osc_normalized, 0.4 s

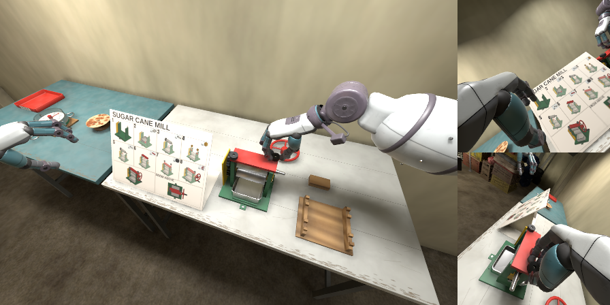R 572 -159 203, -1 2 -100, 39 92 2, 17, tips 16 38 152, 33 74 154, 8 77 154. L 538 500 264, 45 -29 -85, -72 45 -53, 71, tips 21 -12 153, 34 -104 155, 9 -104 154. Base. Head 0 48. Camera 173 -1 658, 67 0 -74, 0 -100 0

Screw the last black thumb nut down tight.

[0.000, -0.001, -0.001, -0.009, 0.014, -0.950, 0.99, 0.016, 0.005, 0.000, 0.000, 0.000, 0.000, 0.000, 0.000, 0.000, 0.000, 0.000, 0.000, 0.000, 0.000, 0.000, -0.20, 0.000, 0.000, 0.000, 0.000, 0.000, 0.000, 0.000, 0.000, 0.000, 0.000, 0.000, 0.000, 0.000, 0.000]
